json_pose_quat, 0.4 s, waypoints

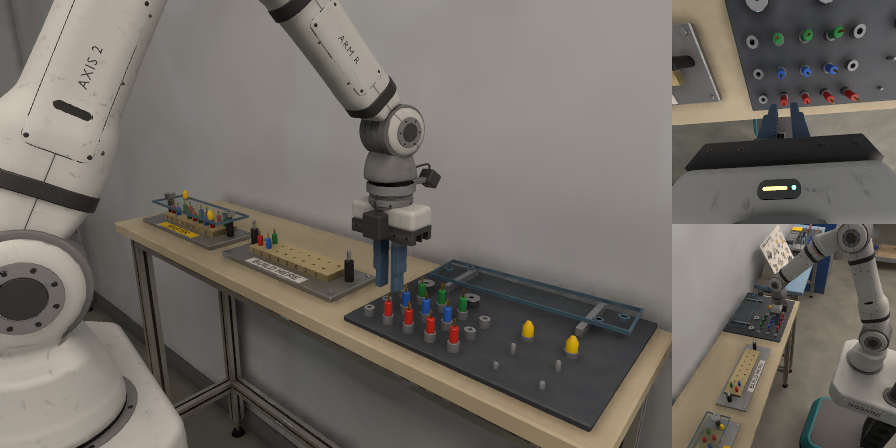R 508 -38 81, 1 0 -100, 15 -99 0, 18. Base. Camera 48 -515 373, 58 76 -29, 80 -61 -1
{"arm": {"position": [0.508, -0.038, 0.081], "rotation": [0.001, 0.997, 0.074, 0.003], "gripper": 0.018}, "base": [0.000, 0.000, 0.000]}

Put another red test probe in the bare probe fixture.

{"arm": {"position": [0.506, -0.037, 0.043]}}
